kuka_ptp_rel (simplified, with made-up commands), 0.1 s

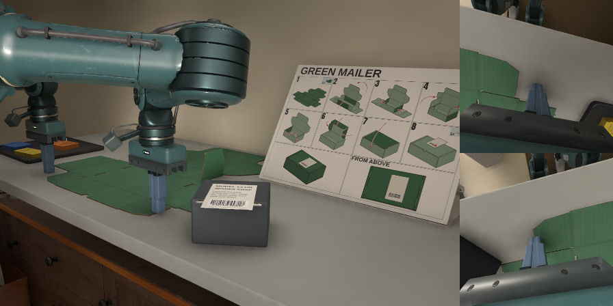R joints 84 55 -100 121 80 -79 66, 374 -208 875, 0 1 -100, -1 100 1, 0. L joints 83 56 -98 122 79 -79 68, 370 209 872, 0 -1 -100, -1 100 -1, 0. Torso joints 389. Base. Camera -121 -818 1159, 73 64 -23, 66 -75 0

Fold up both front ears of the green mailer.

L: PTP_REL {A1 0.00, A2 0.02, A3 0.01, A4 -0.03, A5 0.03, A6 0.01, A7 -0.05}
L: GRIP(0.4)
